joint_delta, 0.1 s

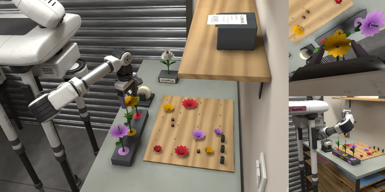R joints 84 108 -60 136 -57 96 -106, 518 -46 239, 0 0 -100, -27 -96 0, 86. Torso joints 636. Base. Camera 910 -976 997, -26 76 -60, 96 25 -10

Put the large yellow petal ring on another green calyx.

R531488511522507505491497 T499 B500500500
